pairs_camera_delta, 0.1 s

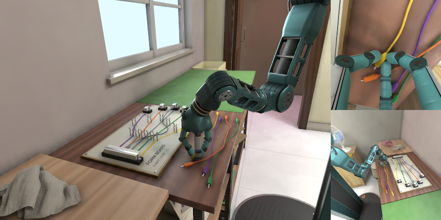R 102 141 672, 7 93 37, 84 15 -53, 10, tips 0 -19 152, 9 5 152, -10 5 152. Base. Camera 400, -7 -93 -37

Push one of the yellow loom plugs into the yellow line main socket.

position x=+0 y=+4 z=+2 rotation rx=+0.1 ry=+0.1 rz=-0.2 grip=-10 thumb thumb_x=+0 thumb_y=+17 thumb_z=-8 index index_x=-19 index_y=-11 index_z=-13 middle middle_x=+19 middle_y=-11 middle_z=-13 | base forward=+0 left=+0 turn_left=+0.0
